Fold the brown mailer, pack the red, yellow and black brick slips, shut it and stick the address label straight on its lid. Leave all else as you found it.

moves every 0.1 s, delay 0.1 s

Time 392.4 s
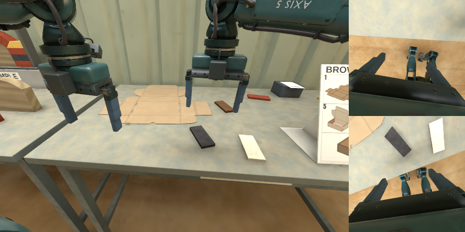C531 R524545333500600500597500475110e576501279 L455546314500600500597500474110e392496274 E515531

hold
R500498500 L500498500
R500491500e500491500 L500491500e500491500
R500483500e500482500 L500483500e500482500
R500477500e500478500 L500477500e500478500
R500474500e499478500 L500474500e501478499
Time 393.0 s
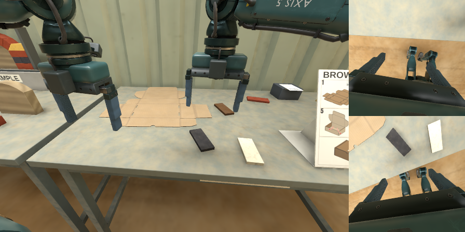C531 R524544333500600501597500475110e575501279 L455545315500600500597500474110e393496274 E515531

R500476500e499478500 L500476500e501478499
R500479500e500479500 L500479500e500479500
R500480500e500479500 L500480500e500480500
R500481500e500480500 L500481500e500480500
R500483500e501481500 L500482500e500481500
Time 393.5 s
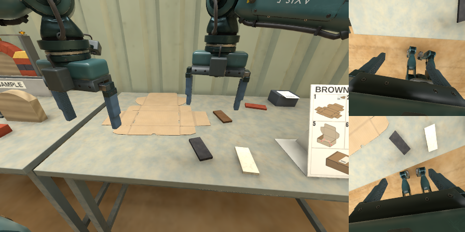C531 R524543333501600500597500475110e575501279 L455545315500600500597500474110e393496274 E515531

R500487500e502483501 L500487500e499483501
R500494500e502491501 L500495500e499491501
hold
L500500500
hold
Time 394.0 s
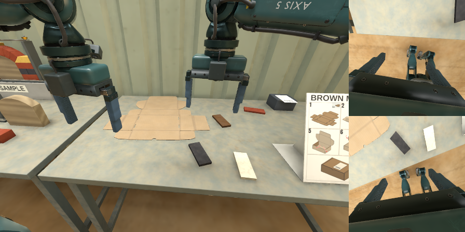C531 R524545333500600500597500475110e576501279 L455546314500600500597500474110e392496274 E515531

hold
hold
B505504504
B515510511
B525517518
B533523524
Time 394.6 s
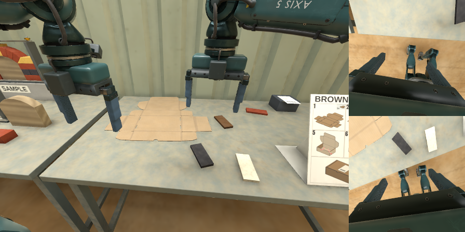C531 R524544333500600501597500475110e574501282 L455546315500600500597500474110e391496276 E515531

B540528530
B545531533
B548534536
B549535537
B548534536
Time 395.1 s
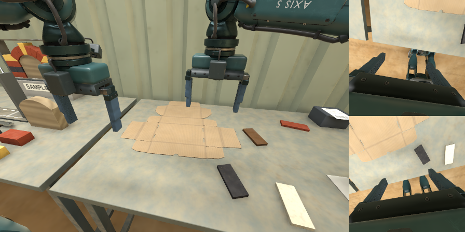C531 R524545333500600500597500475110e573501284 L455546314500600500597500474110e390496276 E515531

B544531532
B539527529
B531521524
B523516518
B514510510
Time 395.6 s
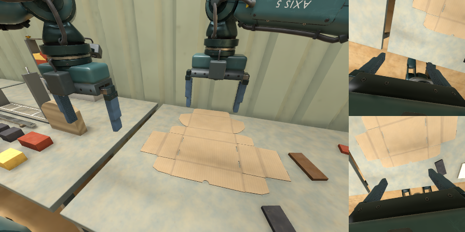C531 R524545333501600500597499475110e575501280 L455546314500600499597500474110e392496274 E515531

hold
hold
hold
hold
hold
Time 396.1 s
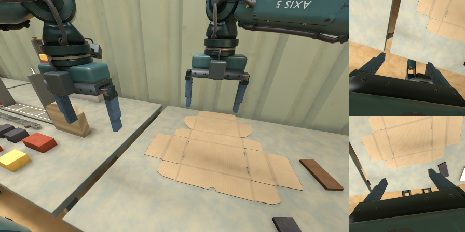C531 R524545333500600501597500475110e576501279 L455546314500600500597500474110e392496274 E515531

hold
hold
E498504
E490523
E478550
E469571
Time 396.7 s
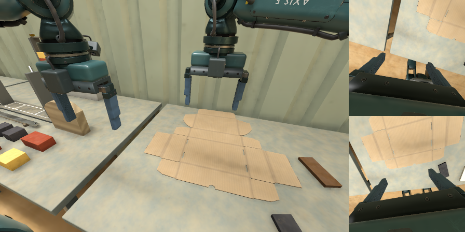C534 R522543334500600500597500477110e574500281 L453545314500600500597500476110e392495272 E514534

E469573
E477553
hold
hold
hold
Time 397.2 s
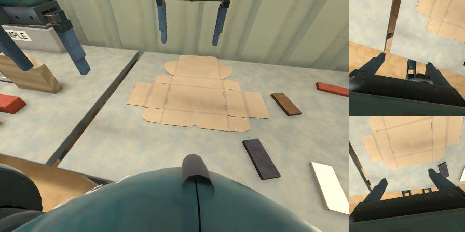C551 R509537339500600501599500489110e567494293 L443539310500600500599500489110e387489261 E506551

hold
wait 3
L499500501500499500500
L497499502501496499500
L493498505502492497500
L488496508503488496500
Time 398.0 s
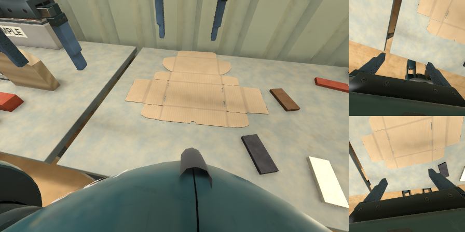C552 R508537339500600501599500490110e567494293 L442538311501600501600499493110e385490260 E506551

L483496511503484495500
L479495513503479493500e488513488
L474496515504475491500e486517486
L471497516504472489500e483522486
L467500517503469487500e482527487
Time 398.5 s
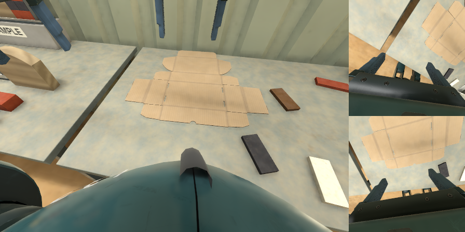C552 R508537339500600501599500490110e567494293 L430536318513599510594484531110e378499253 E506551

L465504518501467486500e483530489
L464508519499466484500e484534492
L464514521498465482500e485539495
L467521522495464481500
L472526524492464480500
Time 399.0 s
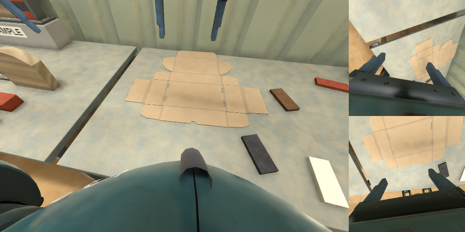C552 R508537339500600501599500490110e567494293 L411541329533591524546462580110e369520250 E506551

L479532527490465480500e494544512
L489536529488468480500e498546518
Re500500500 L499540532485470480500e503544525
L509541535483471482500e507539530
L522538538482474485500e512531536
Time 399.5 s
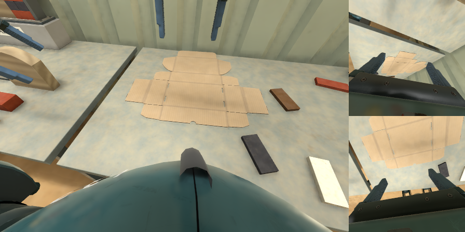C552 R508537339500600501599500490110e567494293 L405560345550582529476481595110e369544261 E506551

L531537538481476488500e517527541
L538533538481478491500e521521543
L544529536481479494500e524513543
L548523534482480497500e528506545
L548518532483481501500e530498543
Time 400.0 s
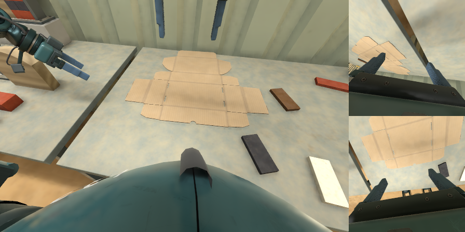C552 R508537339500600501599500490110e567494293 L426578366554582521438522575110e382554286 E506551

L546513530485481504500e531492539
L543508527488481507500e532487536
L539504525491481509500e532483532
L534499523495482509500e531480529
L529494521498482510500e529479523
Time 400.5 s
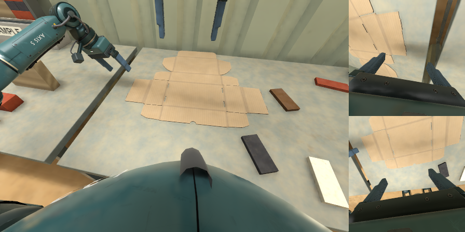C552 R508537339500600501599500490110e567494293 L450583381537591517413528542110e400546306 E506551

L524491520500483510500e528478519
L519489519502484509500e526478516
L515487517503485509500e525479512
L512486514504487508500e521481509
L509486512504489506500e518484507
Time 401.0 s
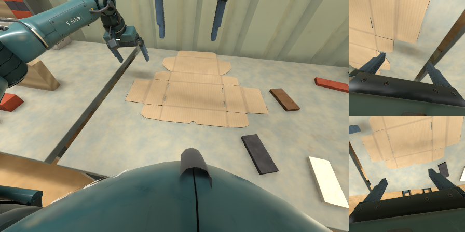C552 R508537339500600500599500490110e567493293 L462577391514595527401511513110e415534314 E506551

L506487510504491505500e515486505
L504491508504494504500e510490503
L503493505503496503500e506494501
L501496503e504497501
L500499501501499500500e501499501
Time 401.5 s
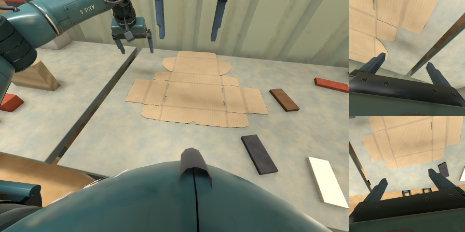C552 R508537339500600501599500490110e567494293 L464573396502594534400502500110e420530316 E506551

Le499500500
L500500500500500500500
hold
R503503501501500500500 L500503500
R511512503504499500500 L500514499
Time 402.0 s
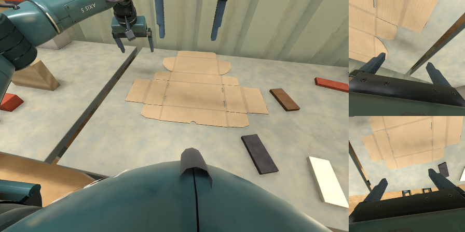C552 R508537339500600501599500490110e568494293 L464572396502594534400503500110e420530316 E506551

R521523506507499500500 L500528499
R531533510510498500500 L501541500
R537540512512497500500 L500545500
R539542511512497500500 L500538500
R539541511513498500500e538512489 L500526500
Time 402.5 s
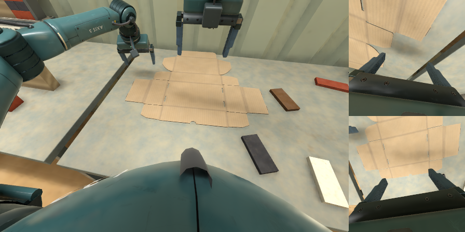C552 R523554344500598518600501494110e588500290 L464591395502594534400503499110e419539315 E506551

R539541511513498499500 L501513500
R538540511513497499500
R539541511513497499500 L500500500
R538541511513498499500
R535542510512498499500
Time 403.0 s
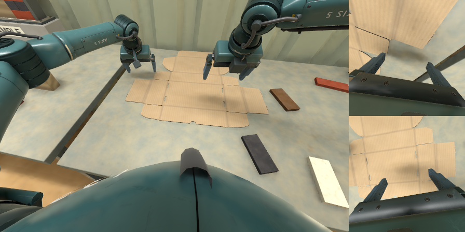C552 R545577350500591542600501499110e606510284 L464596396502594534400503499110e419541316 E506551

R527542508509499499500
R515538504e507517501
R504529501501500500500e499510505
R500514501e499506503
R500504500
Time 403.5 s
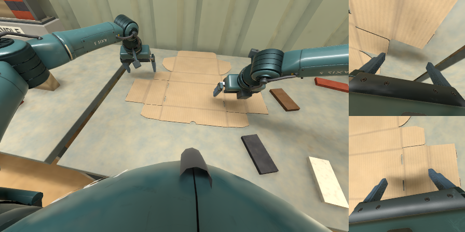C552 R554596352499586551600500501110e610518284 L464596395502594534400503499110e419541316 E506551

hold
hold
R498506498
R497512497
R498514497
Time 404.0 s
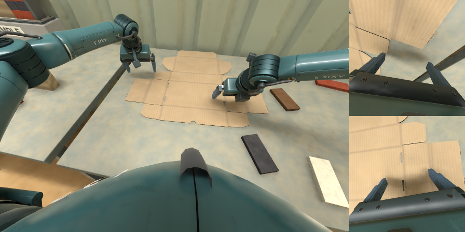C552 R554599352499586551600500501110e610519284 L464596396502594534400503499110e419540316 E506551

R500513499
hold
R501507500500500500500
hold
hold
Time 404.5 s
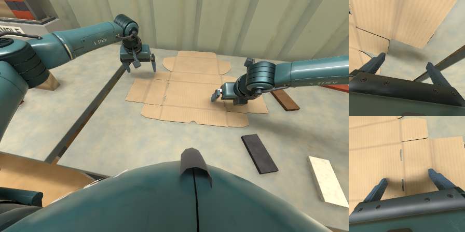C551 R554601352499585553600500501110e610521285 L465596396502594534400503499110e419540316 E506551

R501506500
R499504500
R491504498499499500500
R480504496499497500500
R469504490499495500500
R463504485499493500500
R464504479499493500500
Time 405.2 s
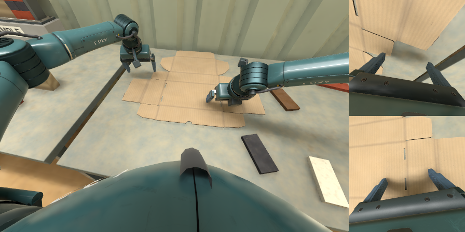C552 R544600349497585552600500506110e605521289 L464596396502594534400503499110e419540316 E506551

R469504472499494500500e488499509
R477504465499495500500e492498505
R486504461e499499501
R494504465e500501500
R497504474
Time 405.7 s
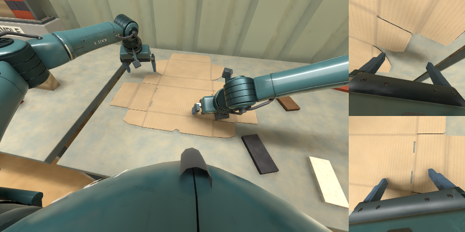C552 R532601333493585552599500513110e602520291 L465596396502594534400503499110e419540316 E506551

R499504485
hold
L500500500
hold
R500503498 L499499499499501500460
R500496498 L496498494498503501460
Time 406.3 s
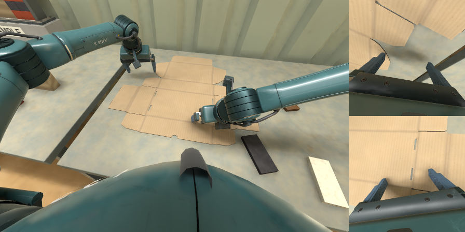C552 R531601328493585552599500514110e602520291 L464596395503594534400503500110e419541316 E506551

R504488500498501500460 L492496489497505501460
R521485516493505500460 L490496486497506501500
R538489531486510500460 L489497485496506501500
R546492538484512501460 L489499485496506501460
R546494538484512501460 L489501486496506501460
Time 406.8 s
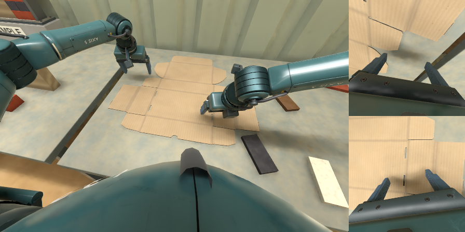C552 R543596337498592539600501503086e608516285 L460594389504596528400501510092e411539312 E506551

R547497537484513501461 L490503486496506501460
R545503535485512501500 L491507487496506501463
R540512533488509500500 L494512492497504501500
R533520528492506499500 L497516497
R520521516 L499517499499501500500
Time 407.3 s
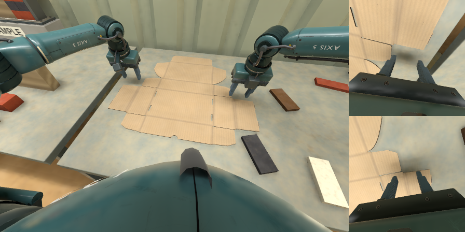C552 R567598356502599513598501482042e606523289 L455598383504597522402500519047e407541310 E506551

R506516505500501500500 L500515499
R500508501 L500508500
L500505500
hold
hold
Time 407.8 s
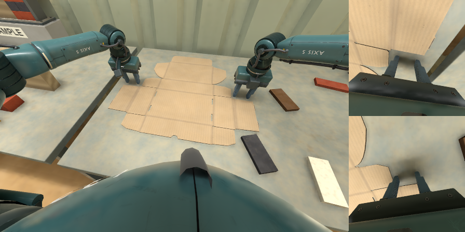C551 R570603359502599512598500480043e605525291 L455602383505597522402500520042e407543311 E506551

R496502497 L499503495
R491501494500499500500 L497501488
R485501492500497500500 L491501478499497501500
R481500493500495500500 L485501471499495501500
R481500496500494501500 L483501470500494500500e474495482
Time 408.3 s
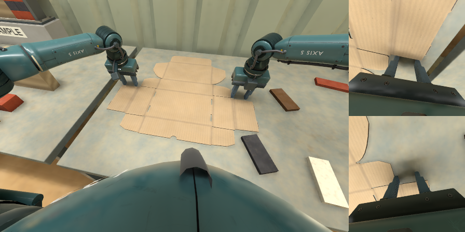C552 R565603357502599512599500484042e604524291 L451602374503597522401500516042e399542306 E506551

R483501498500493501500e493496504 L483501471500494500500
R484500497500493500500e493496504 L483501471499494500500
R483500497500494500500 L483500471499493500500
R485500497500494500500 L484500471499493500500
R488500498500494501500 L487500474499495500500
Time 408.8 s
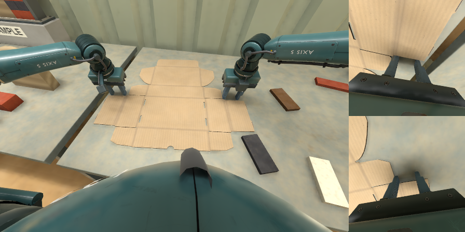C552 R557602355501599513600500497042e601523293 L442602358501597523400501503042e386540294 E506551

R495498501500496501500 L490497487499497501500
R500493503500498500540 L495493502499499501540
R494484496504498500540 L506484519501500500540
R484477485509498500540 L518477531502500499540
R476484473513497501540 L528483541503500499540
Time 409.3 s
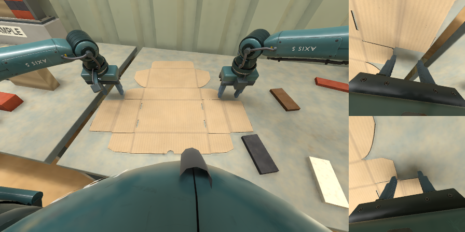C552 R552596352499598519600500502065e603519291 L443595362501597524400501500065e389538296 E506551

R471495465515495501540 L533493548505500499540e538496534
R468499462516494501536 L535499552506500499535
R468499462516495501500 L534500551506500500500
R470505464514496501500 L532505547505500500500
R475509469511496501500 L528509541504500499500
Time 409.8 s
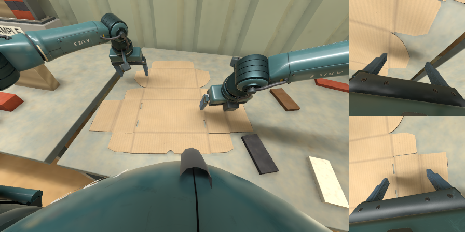C552 R535595332494588547599500512109e604515288 L461594389502595532400502500109e413539313 E506551

R485507482506498501500 L516508525
L505503508
R499500500
hold
hold
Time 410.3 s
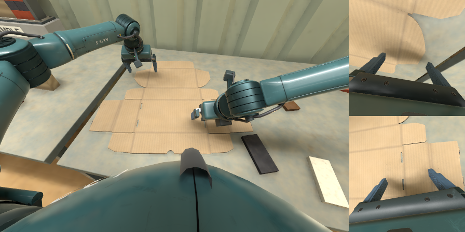C552 R531597327493586551599500514110e602516290 L466596395502594534400503500109e420540316 E506551

hold
R501500500
R501501500
hold
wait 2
R499505500 L501506501
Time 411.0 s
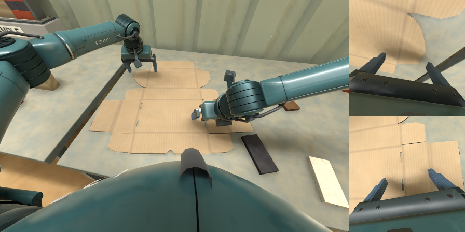C552 R531597327493586551599500514110e602517290 L466596395502594534400503500109e420540316 E506551

R499511500500501500500 L501512502500501500500
R499513501 L501515502
R500511501 L500514501
R500507499 L500509500
R500508499
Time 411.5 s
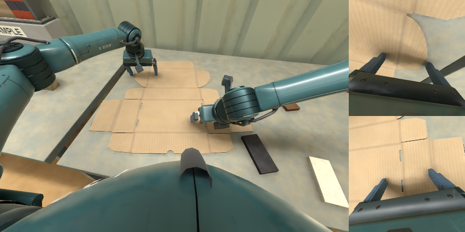C551 R531601328493585552599500513110e601520292 L466601396503594534400503501109e421543316 E506551

hold
hold
R500509499 L503508500500500501492
L505511500
R500510500 L505511500499500501492
hold
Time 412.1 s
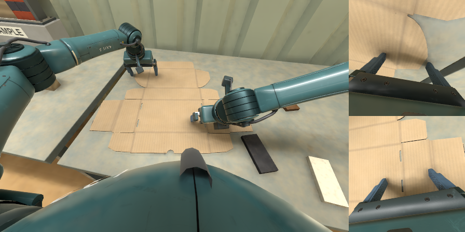C551 R531601329493585553599500513110e601520293 L466601397503594535400503501107e421543317 E506551

hold
L501511500498500502492
L501510500498501503500
L501510500499501504500
L501509500499501507500
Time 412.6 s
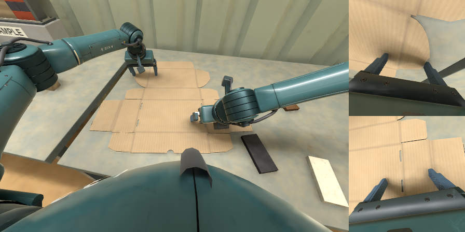C551 R531601328493585553599500513110e601520293 L467601396502594535400502501096e422543317 E506551

L501507500499500510492
L502505500499500513500
L504504500498501515500
L505503500498501516500
L506503500499501516492
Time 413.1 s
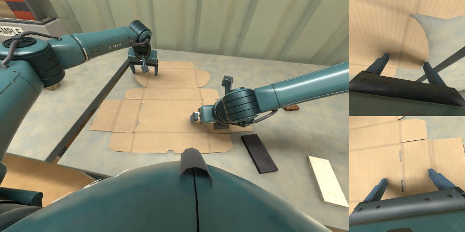C551 R531601328493585553599500513110e601520292 L468599396484592535401483500092e431540319 E506551

L506503500499501516500
L508503500498501516492
L509503500498501516500
L508503499499501511510
L497498498497500492500
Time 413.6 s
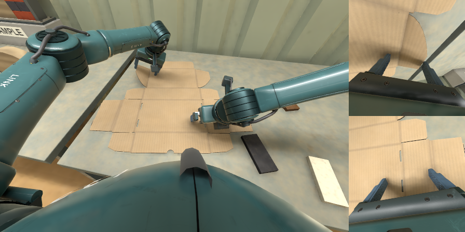C551 R531601328493585553599500513110e601520292 L469596397458584535411455500083e445539321 E506551

L489492497495500475500
L489492499497500480500
L495495500499500492500
hold
hold
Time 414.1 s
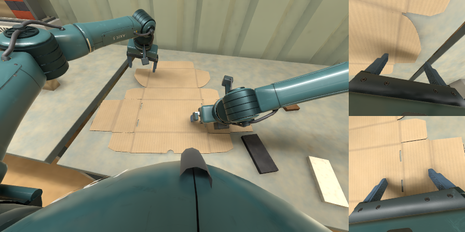C551 R531601328493585553599500513110e601520292 L465592395479593531403477501095e431537319 E506551

hold
hold
hold
L500502502
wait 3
L491505501497500485485
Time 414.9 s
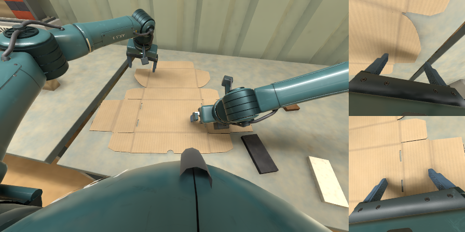C551 R531601328493585553599500513110e601520292 L465593395479593531403477501095e431537319 E506551

L483508501494500471470
L482511501493500467500
L490512501494500468468
L497510501495501470500
L502506501495501472481
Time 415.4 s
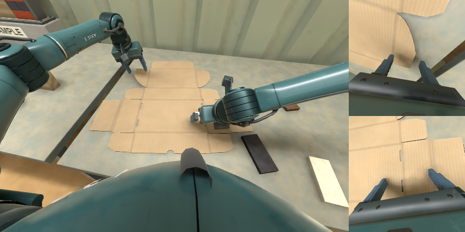C551 R531601328493585553599500513110e601520292 L459597395529594520404529501059e415546314 E506551

L507502501497501476500
L510499501499500480494
L510497501500500488500
L511495500500500495488
L511494500500500498500
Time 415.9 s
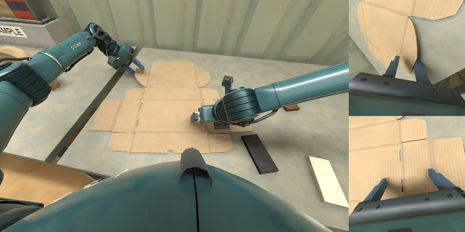C551 R531601328493585553599500512110e601520292 L463596395560578517420561501036e414552313 E506551

L509495501500500499483
L506496501
L504497501500501500480
L501500501
L499501501
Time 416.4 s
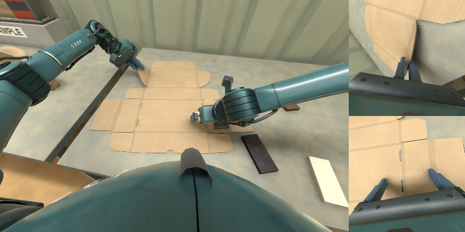C551 R531601328493585553599500512110e601520292 L466593395561577516421562501003e415551313 E506551

L498502501
L498501501
L498498501502499500500
L498494500505499499500
hold
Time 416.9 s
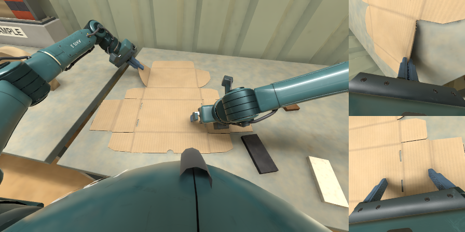C551 R531601328493585553599500512110e601520292 L465592395562576518422563503002e411551312 E506551

L498499501
L499500502
hold
L499499502501499500500
L498491499507500499500
L498482496514500496500
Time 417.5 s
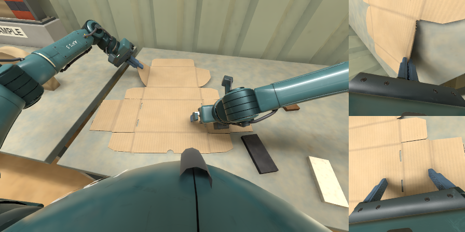C551 R531601328493585553599500513110e601520292 L465591394563575521423563506002e408552310 E506551

L496475490521502490500
L495468485527504485500
L495466479530508482500
L496467475531511481500
L497471470532514482500
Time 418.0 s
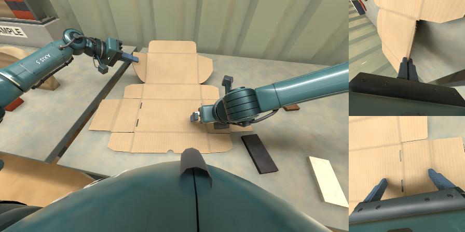C551 R531601328492585553599501513109e602520292 L463575386580541544442569543002e388561291 E506551

R501510499 L498474467532517484500
L499478465532520486500
L500482463533522488500
L502487461533524491500
L503491459533525494500
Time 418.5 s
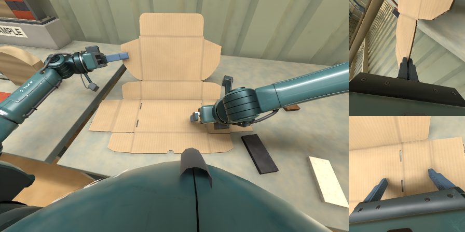C551 R531601328492585553599500514110e602520292 L460562367596491525480536591002e390577281 E506551

L504496457534525497500
L504501455535525500500
L505507454535522503500
L506512454534517505500
L506517457532512505500
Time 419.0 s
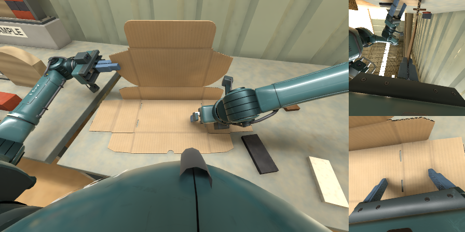C551 R531601328493585553599500513110e602520292 L459561343597488477519470594002e393581282 E506551

L505520463528507505500
L505516477518504503500
L505508493505501502500
L505496515487497499500
L504487535471492497500e507496514
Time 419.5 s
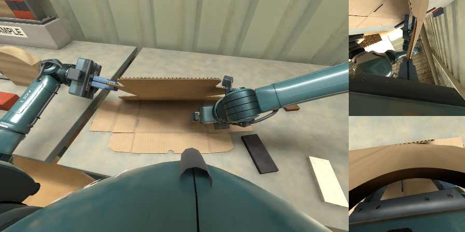C551 R531601328493585553599500513110e602520292 L459566331595500468526442577002e391582278 E506551

L504486547463489497500e507495515
L504491551460487498500e506496514
L505499554459488500500e507494515
L505506556459489502500
L505514556458490503500
